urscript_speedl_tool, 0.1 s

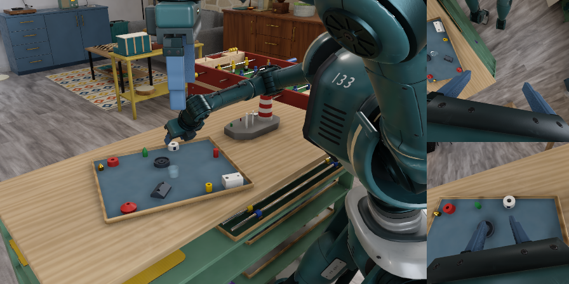R -131 527 1071, -40 73 56, 80 -2 60, 47. L -46 170 519, 0 100 0, -6 0 -100, 110. Base. Camera 622, 0 45 89, 100 1 0

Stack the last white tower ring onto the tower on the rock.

speedl(in_tool([0.050, 0.060, 0.083, -0.04, -0.84, 0.11]), a=5) # right
rq_move(145) # right
speedl(in_tool([0.000, 0.000, 0.000, 0.00, 0.00, 0.00]), a=5) # left
rq_move(0) # left
set_base([0.000, 0.000, 0.00])
